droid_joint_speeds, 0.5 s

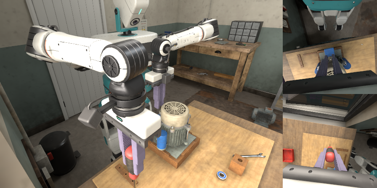R joints 120 31 -124 58 -60 90 99, 583 -299 260, 0 0 -100, -98 -18 0, 29. L joints 111 10 -96 104 110 -83 98, 352 -19 202, 0 1 -100, -13 99 1, 18. Torso joints 390. Base. Camera 808 -420 597, -73 49 -49, 57 82 -2

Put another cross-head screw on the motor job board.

[0.00, 0.00, 0.00, 0.00, 0.00, 0.00, 0.00, 1.00, -0.05, -0.02, -0.05, -0.03, -0.05, 0.04, 0.07, 1.00, 0.000, 0.000, 0.000, 0.000]
